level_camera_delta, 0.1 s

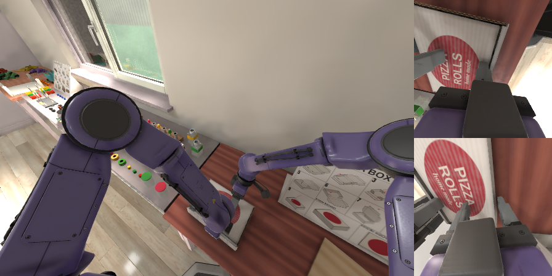R 130 607 263, -14 97 -19, 56 24 79, 65. L 48 610 165, 8 99 12, -57 14 -81, 0. Base. Camera 668, 0 68 74, 100 0 0

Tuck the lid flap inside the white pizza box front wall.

R503492503 L500489500500500500500 B500500500
